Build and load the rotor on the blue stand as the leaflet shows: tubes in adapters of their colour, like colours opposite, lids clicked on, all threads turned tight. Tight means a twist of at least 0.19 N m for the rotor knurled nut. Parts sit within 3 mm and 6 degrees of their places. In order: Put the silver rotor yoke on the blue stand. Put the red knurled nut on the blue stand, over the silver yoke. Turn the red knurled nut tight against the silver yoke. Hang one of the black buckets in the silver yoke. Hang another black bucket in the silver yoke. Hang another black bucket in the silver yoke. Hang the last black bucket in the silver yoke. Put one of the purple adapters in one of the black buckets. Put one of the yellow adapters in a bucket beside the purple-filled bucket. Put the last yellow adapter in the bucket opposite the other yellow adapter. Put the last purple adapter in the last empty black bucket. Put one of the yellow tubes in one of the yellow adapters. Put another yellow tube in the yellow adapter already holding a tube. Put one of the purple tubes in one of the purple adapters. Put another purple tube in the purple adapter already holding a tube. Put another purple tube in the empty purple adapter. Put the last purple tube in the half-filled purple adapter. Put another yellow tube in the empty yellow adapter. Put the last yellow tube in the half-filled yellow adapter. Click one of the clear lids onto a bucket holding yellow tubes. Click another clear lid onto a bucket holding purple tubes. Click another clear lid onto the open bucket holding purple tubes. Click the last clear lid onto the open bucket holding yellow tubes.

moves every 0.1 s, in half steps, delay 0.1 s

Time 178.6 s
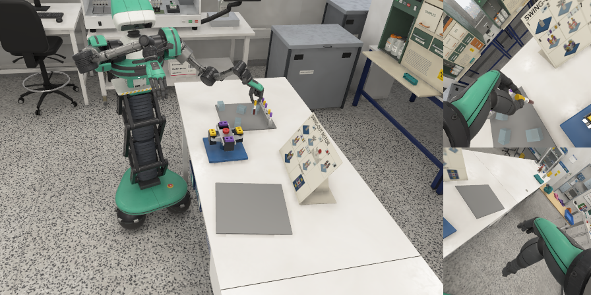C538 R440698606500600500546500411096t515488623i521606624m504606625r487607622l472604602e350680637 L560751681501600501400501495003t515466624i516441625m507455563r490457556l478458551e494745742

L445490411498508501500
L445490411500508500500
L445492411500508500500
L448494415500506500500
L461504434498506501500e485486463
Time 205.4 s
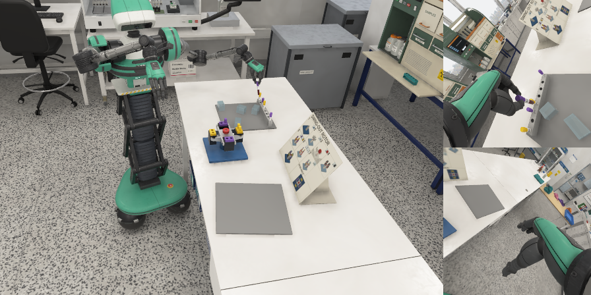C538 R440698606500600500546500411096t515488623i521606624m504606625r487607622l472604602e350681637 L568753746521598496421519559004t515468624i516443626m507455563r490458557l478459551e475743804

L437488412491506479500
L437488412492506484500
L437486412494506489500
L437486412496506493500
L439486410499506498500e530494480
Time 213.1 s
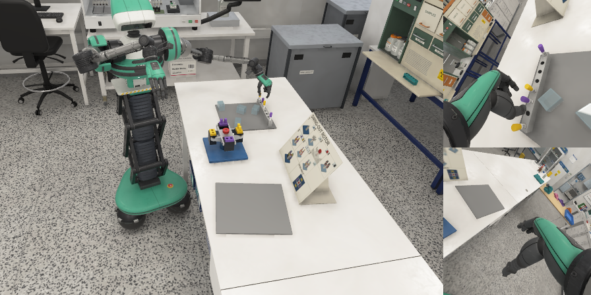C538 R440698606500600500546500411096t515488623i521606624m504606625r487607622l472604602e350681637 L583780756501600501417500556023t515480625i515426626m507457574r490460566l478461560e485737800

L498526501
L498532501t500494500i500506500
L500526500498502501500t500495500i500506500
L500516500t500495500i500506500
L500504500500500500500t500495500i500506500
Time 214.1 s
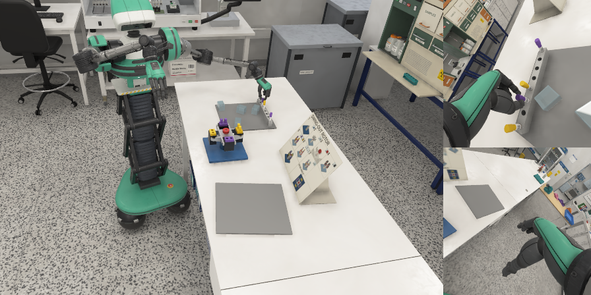C538 R440698606500600500546500411096t515488623i521606624m504606625r487607622l472604602e350680637 L583787756501600501417500556003t515467625i516441627m507457574r490460566l478461560e485738799

L500502500t501487495i502512495m500500497r500500497
Li502511496m500500497r500500497l501500497
Li502512496m500500497r500500497
Lm500500497r500500497l501500498
L500496500m500500497r500500497l500500498
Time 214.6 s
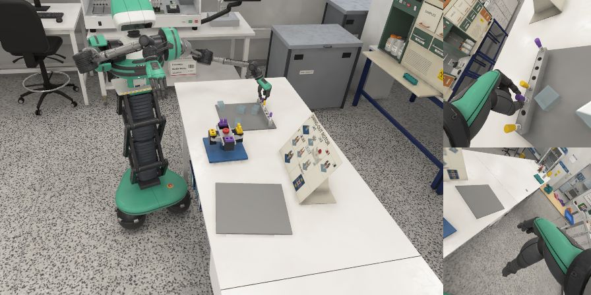C538 R440698606500600500546500411096t515488623i521606624m504606625r487607622l472604602e350681637 L583787756501600501417500556002t515466624i516441626m507456569r490460562l479461556e485739799

L500478500
L500452500t502488497m500500497r500500497l500500498
L499422498e507476512
L495402494m500500497r500499498l500499498e509472511
L483398483497500500500e503480510
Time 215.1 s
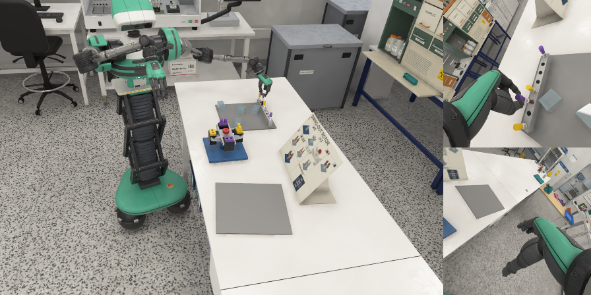C538 R440698606500600500546500411096t515488623i521606624m504606625r487607622l472604602e350681637 L583776756501600501417500556002t515466624i516441626m507456566r491460558l479460553e485736800

L472404466495500497500m500499498r499499499l500499498e498490510
L457422448492500494500
L445438434491500492500m500499498r500499499l500499499
L438458424490500490500
L434472420488500489500
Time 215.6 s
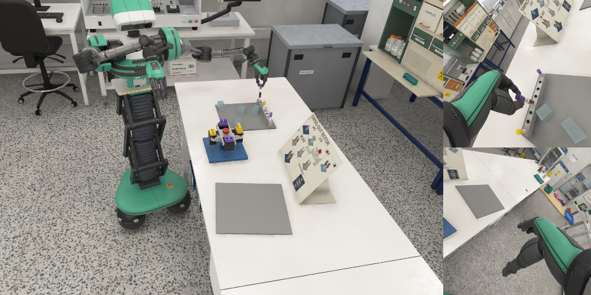C538 R440698606500600500546500411096t515488623i521606624m504606625r487607622l472604602e350681637 L573755743506600495417508556003t515466624i516441626m507455563r490459557l478459551e484735803

L431482417487500490500r499499499
L430488415487500490500e481518502
L433488415488502489500
L431490417488502489500
L432490414487502490500
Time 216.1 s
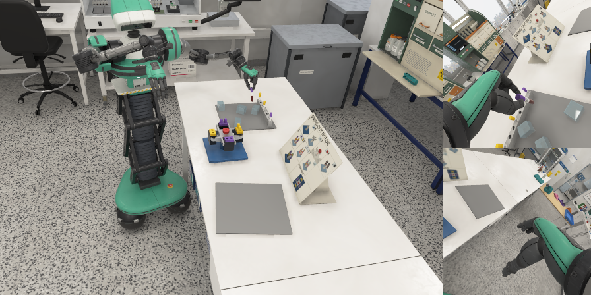C538 R440698606500600500546500411096t515488623i521606624m504606625r487607622l472604602e350680637 L556751721517597485419522554003t515466624i516441626m507455562r490458556l478458551e479740803

L432490414487500490500
L434488414488500489500
L436490413490500490500e522498479
L439492410491502492500
L442492408492502494500
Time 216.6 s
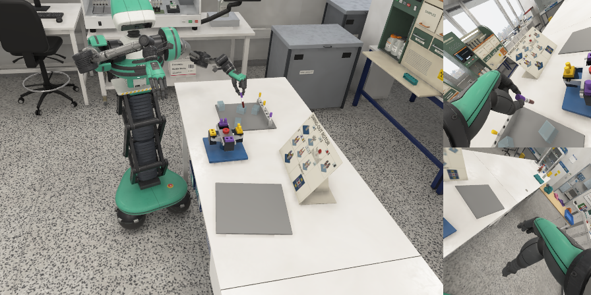C538 R440698606500600500546500411096t515488623i521606624m504606625r487607622l472604602e350680637 L539748699525594475422535552003t515466624i516441626m507455562r490458556l478458551e480743799

L445492405
L448492403496500498500
L457494403
L466498406501498502500e547490407
L477500403506498508500e520530377
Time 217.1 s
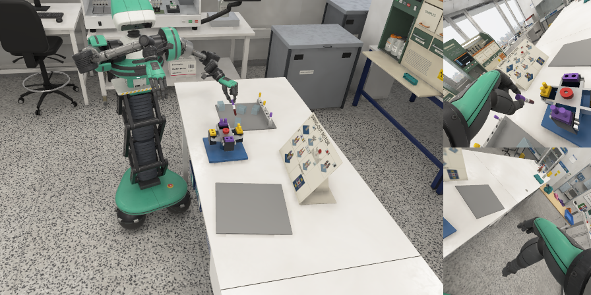C538 R440698606500600500546500411096t515488623i521606624m504606625r487607622l472604602e350680637 L527747674528592473423539550003t515466624i516441626m507455562r490458556l478458551e495737785

L480502394510500512500e503546355
L490504387515500519500e495530346
L504508385521498522500
L514508385523500525500
L518510389524500527500
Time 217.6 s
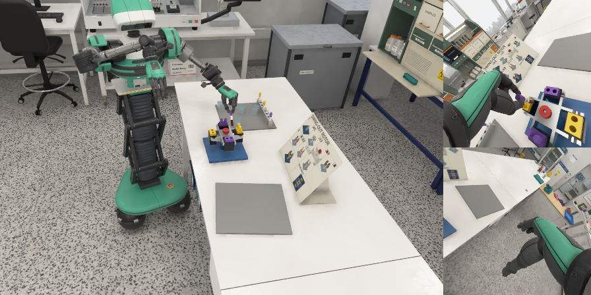C538 R440698606500600500546500411096t515488623i521606624m504606625r487607622l472604602e350680637 L525748647515598486417520552003t515466624i516441626m507455562r490458556l478458551e497742749

L513510406521500522500
L508510428517500517500
L505512459
L502510483503502503500
hold
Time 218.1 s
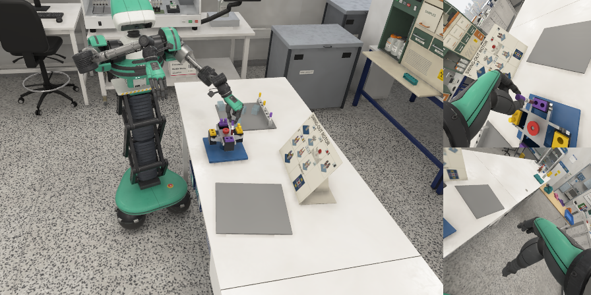C538 R440698605500600500546500411096t515488623i521606624m504606625r487607622l472604602e350680637 L528750629501600501415500553003t515466624i516441626m507455562r490458556l478458551e492733720

L500504503
L500502503498500501500
hold
L499500498
L497502497
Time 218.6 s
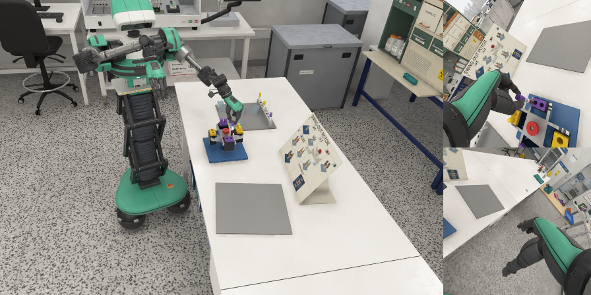C538 R440698606500600500546500411096t515488623i521606624m504606625r487607622l472604602e350680637 L527751629500600500416500554003t515466624i516441626m507455562r490458556l478458551e492734721

L496506495
L495510497
L497518500
L500520500
L501522502
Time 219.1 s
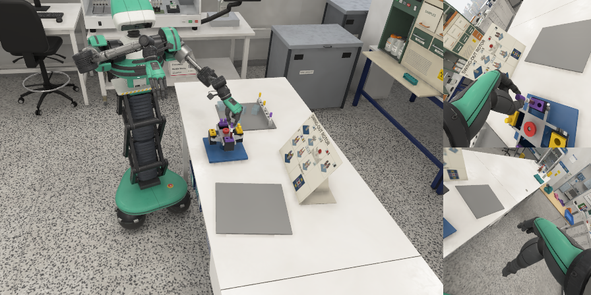C538 R440698606500600500546500411096t515488623i521606624m504606625r487607622l472604602e350680637 L527754628500600500416500554003t515466624i516441626m507455562r490458556l478458551e491735720

L500528500
L500538500
L500544500
L498546501
L500544500
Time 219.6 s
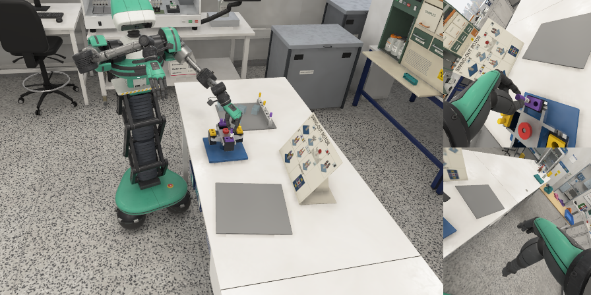C538 R440698606500600500546500411096t515488623i521606624m504606625r487607622l472604602e350680637 L527764628500600500416500554003t515466624i516441626m507455562r490458556l478458551e490739722

L500544500
L500532500
L498518501
hold
hold
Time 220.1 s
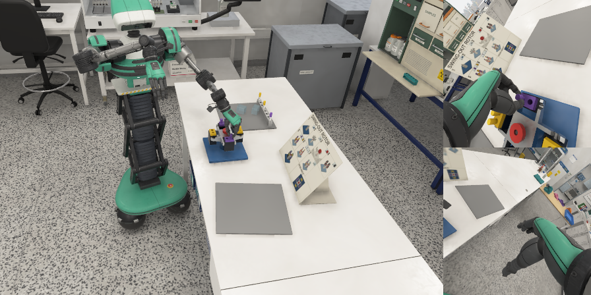C538 R440698606500600500546500411096t515488623i521606624m504606625r487607622l472604602e350680637 L527771628500600500416500554003t515466624i516441626m507455562r490458556l478458551e489741723

L500500500
hold
Lt501493498i501508498
L500498500t500499500i500501500
L500496500t500501500i500499500
L500496500t500502500i500499500
L500486500t500502500i500498500
L501466502t500502500i500498500
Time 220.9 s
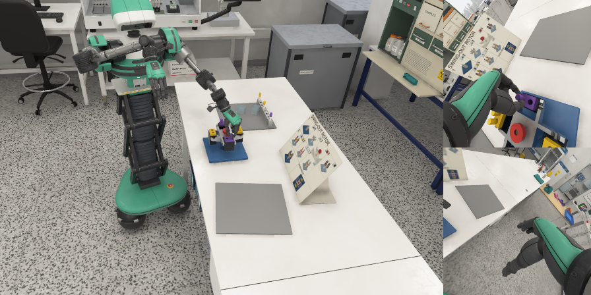C538 R440698606500600500546500411096t515488623i521606624m504606625r487607622l472604602e350680637 L527771628500600500416500554006t515468625i516439626m507455562r490458556l478458551e489741723

L511454517502498499500t500506500i499493500m500501503r500501502l500501501
L537462548502492499500t500511499i499488499m500501504r500501504l501503503e527488530
L560476575500486500500m500501508l501502505
L571490589500484500500t500506500r500501506
L571498592501484502500m499500506l500500502
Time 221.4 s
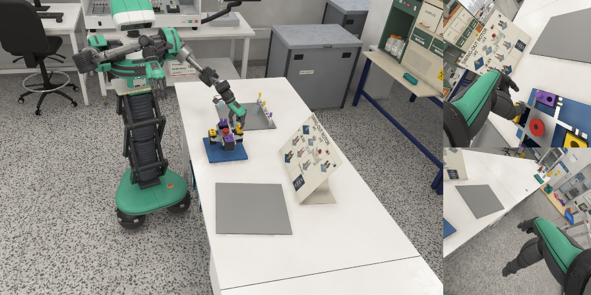C538 R440698605500600500546500411096t515488623i521606624m504606625r487607622l472604602e350680637 L535763639501600500412500548021t515479624i515428625m507456569r490459560l479461555e493739729

L571502592501484502500m499500504r500501505l500500502
L569502590500484500500r500500502
L569500590500484500500m500500502r500500502l501500502
L571500589500484500500
L571500589500484500500l501500502e517484558
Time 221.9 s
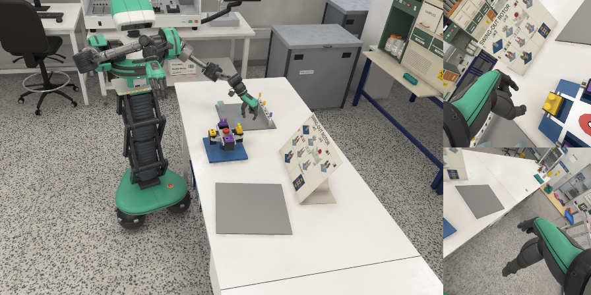C538 R440698605500600500546500411096t515488623i521606624m504606625r487607622l472604602e350680637 L553763662500600500406500535023t515480625i515426625m506457574r490460566l479461558e499739746

L569500590502484499500
L571500592502484499500l500500501
L571502592500486500500
L571500589500486500500
L570500588500484500500
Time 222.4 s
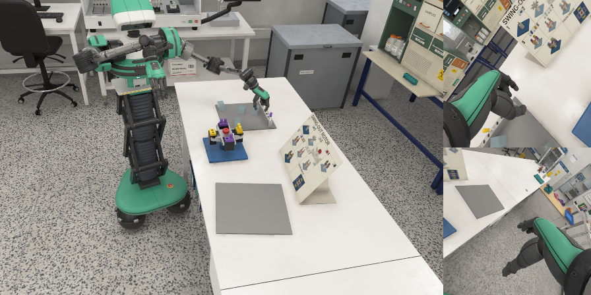C538 R440698606500600500546500411096t515488623i521606624m504606625r487607622l472604602e350680637 L571763686500600500403500523023t515480625i515426625m506457574r490460566l479461560e502735760

L566504586500484500500
L563512583502486499500
L560520575502486499500
L551530565502488499500
L534546544500492500500
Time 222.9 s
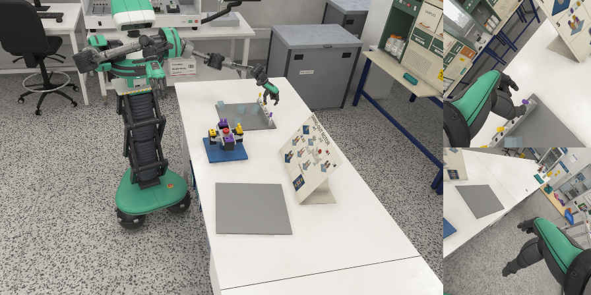C538 R440698606500600500546500411096t515488623i521606624m504606625r487607622l472604602e350680637 L588766707500600501400500509023t515480625i515426625m506457574r490460566l479461560e503731768

L519558526
L506564511502498499500
L503552503
L499532498
L500514500
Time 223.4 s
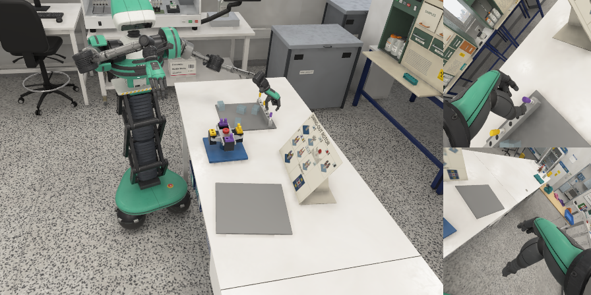C538 R440698606500600500546500411096t515488623i521606624m504606625r487607622l472604602e350680637 L592780712500600501400500507023t515480625i515426625m506457574r490460566l479461560e502735768

hold
hold
hold
L499512498497500500500t500495500i500504500
L499524498i500505500
L497532500t500495500
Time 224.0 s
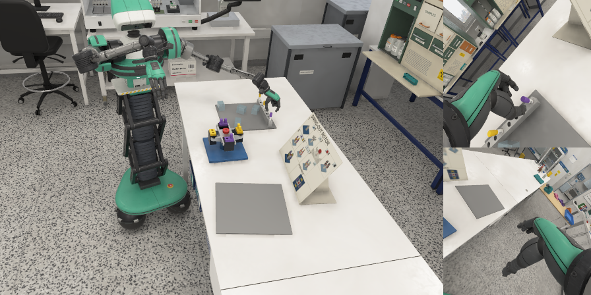C538 R440698606500600500546500411096t515488623i521606624m504606625r487607622l472604602e350680637 L592782712501600501400501507022t515479625i515427625m506457574r490460566l479461560e501735768

L497528500t500495500i500505500
Lt500495500i500505500
L500504500t500495500i500505500
L500500500500502500500t500495500i500505500
Lt500496500i500505500
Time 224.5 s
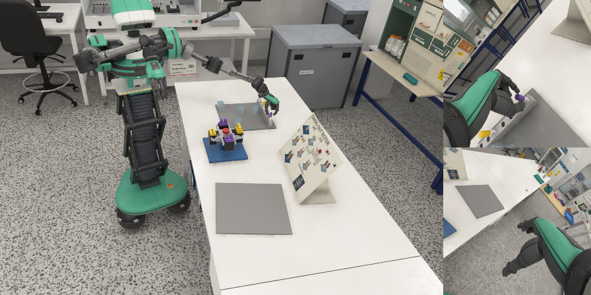C538 R440698606500600500546500411096t515488623i521606624m504606625r487607622l472604602e350680637 L591787712501600500400501507010t515471625i515434625m506457574r490460566l479461560e500737767

Lt500495500i501505500
Lt500495500i501505500
Lt500495500i501505500
Lt500497499i500504499
Lt501493497i501508497m500500497r500499498l500499498
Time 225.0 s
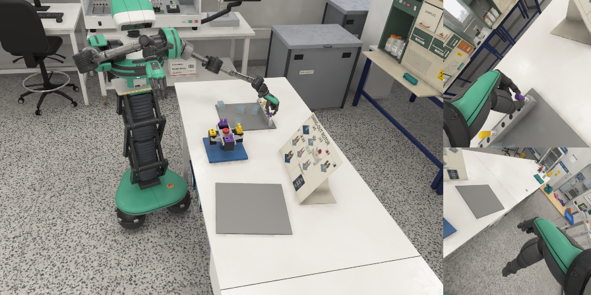C538 R440698606500600500546500411096t515488623i521606624m504606625r487607622l472604602e350680637 L591787712500600500400500508003t515466625i516439626m506457574r490460566l479461560e500737767

Lt501489495i502512495r500500497l501500497
Lt501488496i502511496m500500497l501500497
L500496500t501487496m500500497r500500497l501499498
L500476500m500500497r500500497l501499498e506486508
L500452500m500500497l500500498
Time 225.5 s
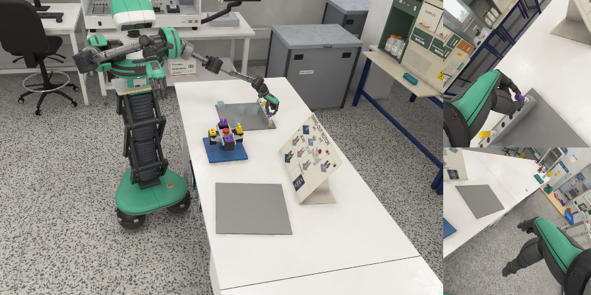C538 R440698606500600500546500411096t515488623i521606624m504606625r487607622l472604602e350680637 L591787711500600500400500508002t515466624i516441625m506456570r490460562l479460556e500737767

L498424501m500500497r500500497l500500498
L495404497
L487394485500504500500t501488497m500500497r500499497l500499498
L477396472500508500500
L463410455498512501500m500500497r500499498l500499498
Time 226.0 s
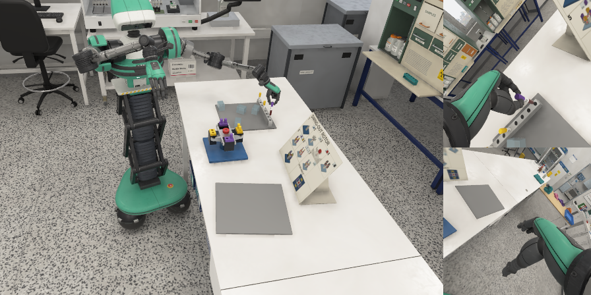C538 R440698606500600500546500411096t515488623i521606624m504606625r487607622l472604602e350680637 L589765710501600500400501509002t515465624i516441625m506456566r490460559l478459553e503731770

L450424443500514503500
L439442429501518502500
L435456421501520502500t502488496m500499499r500499499
L433470418500522500500
L431476417498522501500
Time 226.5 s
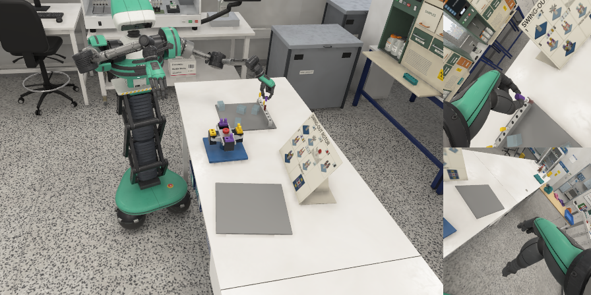C538 R440698606500600500546500411096t515488623i521606624m504606625r487607622l472604602e350680637 L576749693500600500403500524002t515465624i516440625m506456563r490458557l478459551e505728765

L430484418498522501500r499499499
L428486416498522501500
L428490416501522502500
L430488415501522502500
L430490415500520500500
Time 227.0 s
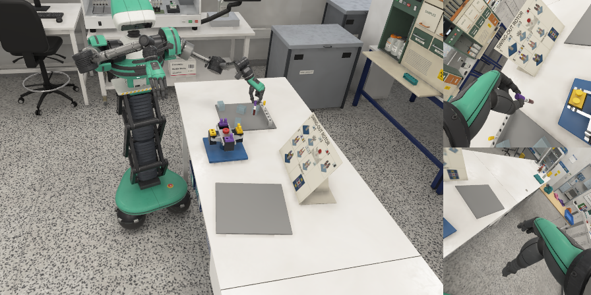C538 R440698606500600500546500411096t515488623i521606624m504606625r487607622l472604602e350680637 L558745671500600500409500542002t516465624i516440625m506455563r489458556l478459551e504731754

L428490416498520501500
L427490415498522501500e490500446
L428488416498522501500
L428488416498522501500
L428490416498522501500
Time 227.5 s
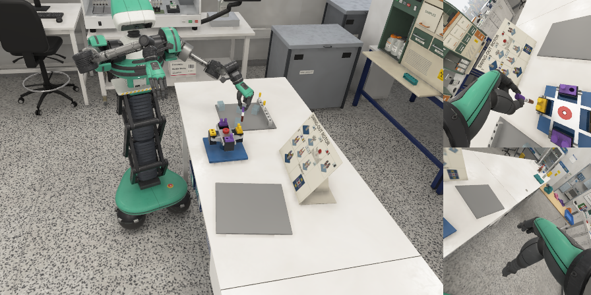C538 R440698606500600500546500411096t515488623i521606624m504606625r487607622l472604602e350680637 L539743649499600500419499558002t516465624i516440625m506455563r489458556l478459551e501732739

L431492417500522500500
L435496421499520498500
L441510432499518498500
L453528446498514501500
L472542469498508501500
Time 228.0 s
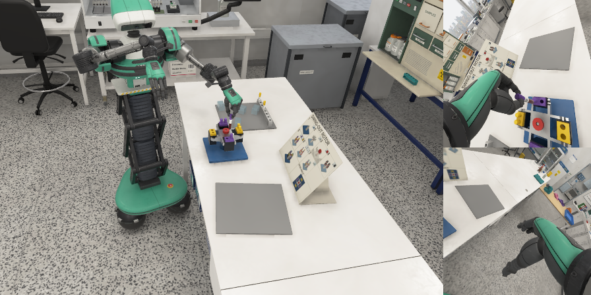C538 R440698605500600500546500411096t515488623i521606624m504606625r487607622l472604602e350680637 L523743629500600500430499572002t516465624i516440625m506455563r489458556l478459551e496731724

L491546489
L500534500
L501516502
L498504501
hold
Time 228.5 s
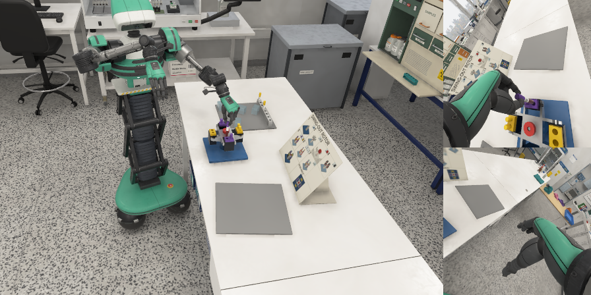C538 R440698606500600500546500411096t515488623i521606624m504606625r487607622l472604602e350680637 L521751627499600500432500573002t516465624i516440625m506455563r489458556l478459551e493734723

hold
hold
L503502503500500497500
L504506507501500494500
L502514506
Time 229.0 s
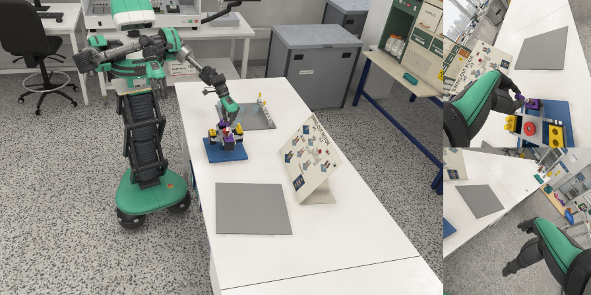C538 R440698606500600500546500411096t515488623i521606624m504606625r487607622l472604602e350680637 L521752627501600500432501573002t516465624i516440625m506455563r489458556l478459551e493735724

L501520504
L500522500
L500522500
L500530500
L500538500
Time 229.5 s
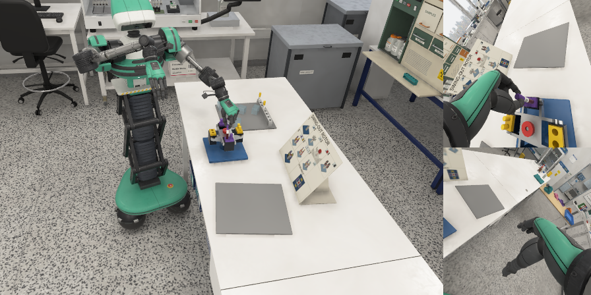C538 R440698606500600500546500411096t515488623i521606624m504606625r487607622l472604602e350680637 L521757628501600500432501573002t516465624i516440625m506455563r489458556l478459551e493737725

L500544500
L500546500
L500546500
L498542501
L498528501
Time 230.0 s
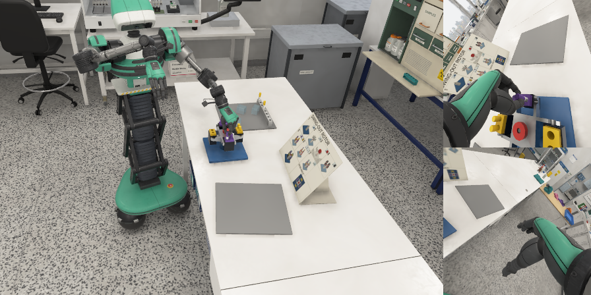C538 R440698606500600500546500411096t515488623i521606624m504606625r487607622l472604602e350680637 L521768627501600500432501573002t516465624i516440625m506455563r489458556l478459551e491741727

L500516500
hold
hold
hold
Lt501494498i500506498
L498496501t501500500i500501500
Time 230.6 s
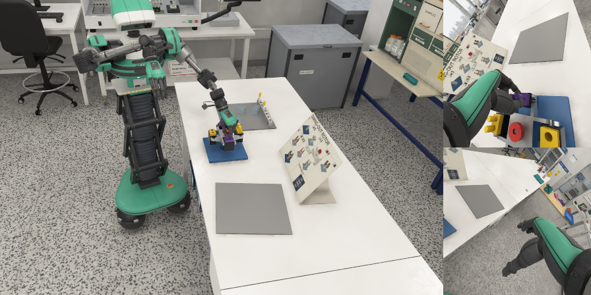C538 R440698606500600500546500411096t515488623i521606624m504606625r487607622l472604602e350680637 L521772627501600500432501573002t516465624i516440625m506455563r489458556l478459551e491742728

L498494501t500501500i500499500
L500490500t500501500i501498500
L501474502t500502500i500498500
L502454506t500503500i500497500e513480500
L513436525t499509500i499492500m500502503r500500503l500501502
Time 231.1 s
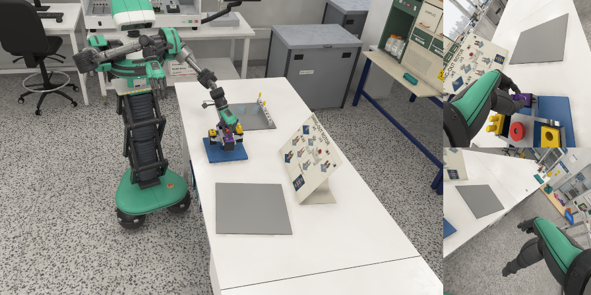C538 R440698606500600500546500411096t515488623i521606624m504606625r487607622l472604602e350680637 L521769628501600500432501573006t516467625i516438625m506455563r489458556l478459551e491741728

L526434551500498500500t499511500i499490500m500503505r500501504l501502505
L540456573501496502500m500501509r501503504l500501504
L548484590501494502500m500500506r500501505
L552506597501494502500m500499505r500501505l500500502
L552514597500494500500m500499503r500500504
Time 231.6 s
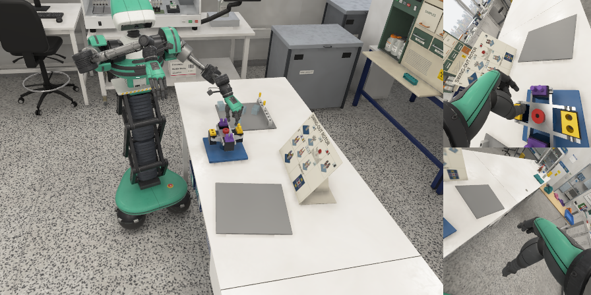C538 R440698606500600500546500411096t515488623i521606624m504606625r487607622l472604602e350680637 L530757644502600500430501571021t515479625i515427626m506457571r490460562l478460556e499738743

L552518595
L550518596501496502500r500500502l501500502
L552518597501494502500r500500501
L552518597501494502500
L552518597501494502500l500500501
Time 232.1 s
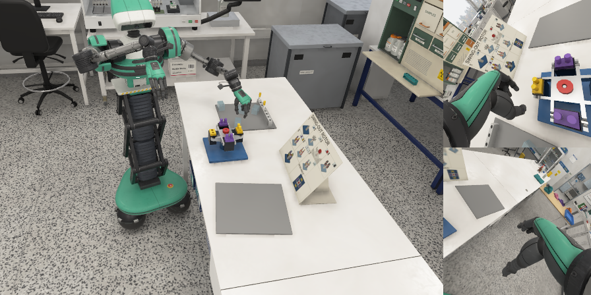C538 R440698606500600500546500411096t515488623i521606624m504606625r487607622l472604602e350680637 L541762666501600500427501568022t515479625i515427626m506456574r490460566l479460558e501736762

L552518597500494500500
L550516596502494499500
L549516594
L550518596501494502500
L550520596501494502500
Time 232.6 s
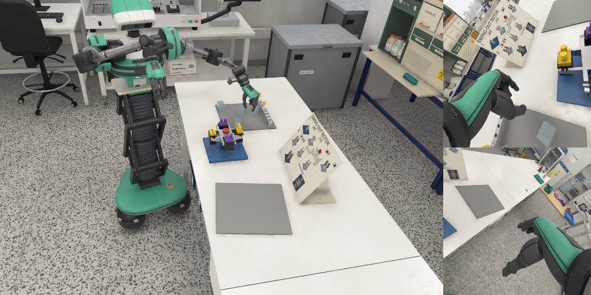C538 R440698606500600500546500411096t515488623i521606624m504606625r487607622l472604602e350680637 L555766691501600500424501565022t515479625i515427626m506456574r490460566l478460559e499730783

L550518596501494502500
L552518597502494499500
L552520597502494499500
L550520596503494500500
L550518596503494500500
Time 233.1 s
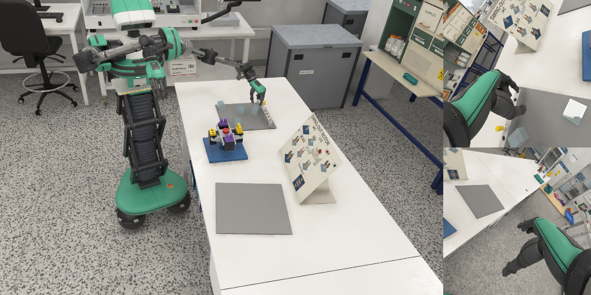C538 R440698606500600500546500411096t515488623i521606624m504606625r487607622l472604602e350680637 L568771716501600500421501561022t515479625i515427626m506456574r490460566l478460559e492735792

L549518594500494500500
L549518594500494500500
L547520588
L537524570502496499500
L525526546
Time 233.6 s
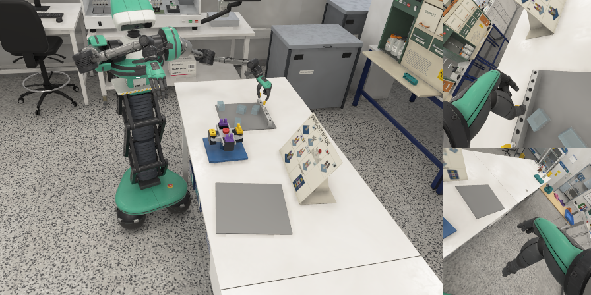C538 R440698606500600500546500411096t515488623i521606624m504606625r487607622l472604602e350680637 L580776740500600500418500557022t515479625i515427626m506456574r490460566l478460559e488737795

L511520522
L502512506
L500504500
hold
hold
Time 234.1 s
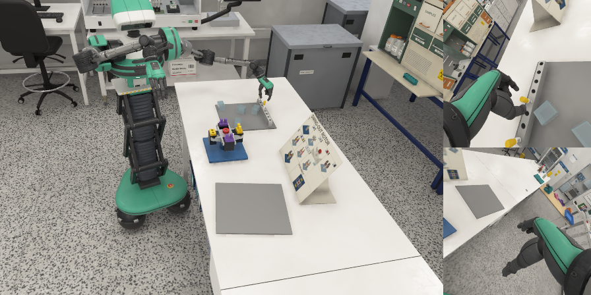C538 R440698606500600500546500411096t515488623i521606624m504606625r487607622l472604602e350680637 L584780747501600501417500556022t515479625i515427626m506456574r490460566l478460559e488738795

hold
L500514500t500494500i500506500e503496503
L501528502
L503534503i500506500
L503528503t500495500i500506500
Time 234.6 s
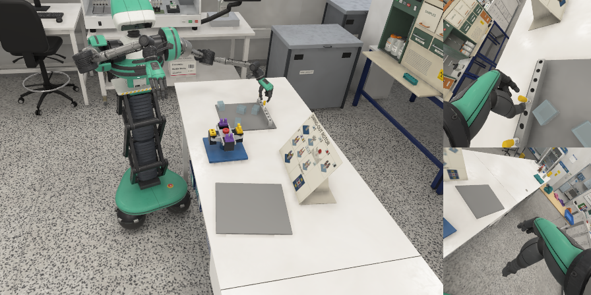C538 R440698606500600500546500411096t515488623i521606624m504606625r487607622l472604602e350680637 L584784747501600501417500556015t515474625i515432626m507456574r490460566l478460559e488737795

L501518502t500495500i500506500
Lt500495500i500506500
Lt500495500i500506500
Lt500495500i501506500
Lt500495500i501507500
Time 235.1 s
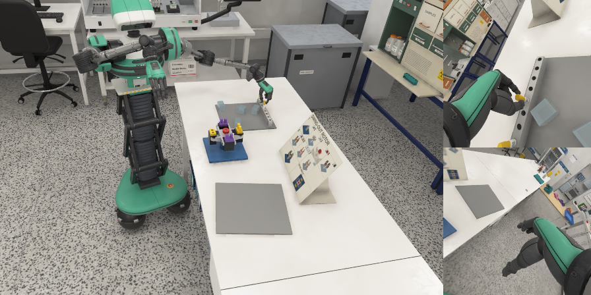C538 R440698606500600500546500411096t515488623i521606624m504606625r487607622l472604602e350680637 L584787747501600501417500556004t515468625i515440626m507456574r490460566l478460559e488738795

Lt500496498i501505498
Lt501492497i501509496m500500498r500500498l501500499
Lt501487496i502512495m500500497r500500497l501500497
Li502511496m500500497
L500496500m500500497r500500497l501500497
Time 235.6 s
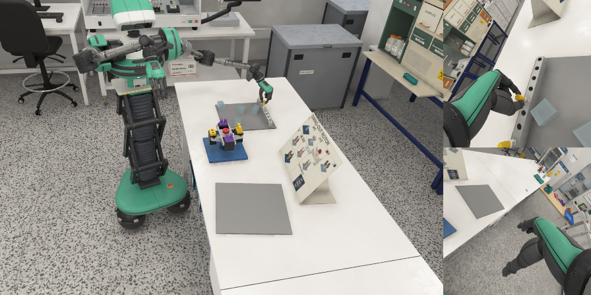C538 R440698606500600500546500411096t515488623i521606624m504606625r487607622l472604602e350680637 L584787747501600501417500556003t515467624i516442625m507456572r490460564l479460557e488739795

L500476500m500500497r500500497
L500450500m500500497l500500498
L499420498m500500497r500500497l500500498
L496400495
L486392486497502497500t502488496m500500497r500499497l500499498
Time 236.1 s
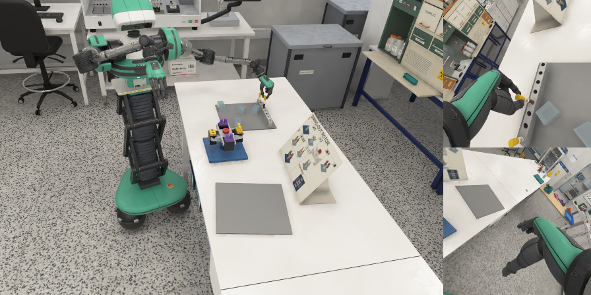C538 R440698606500600500546500411096t515488623i521606624m504606625r487607622l472604602e350680637 L584775747501600501417501556003t515467625i516442625m507456567r490460560l479460554e488736796

L474396472496502493500
L461410452495504488500m500500497l500499498
L448426437493504485500r500499499
L438450424490504482500e478520511
L433468418488506479500m500499499r499499499l500499499e473524512
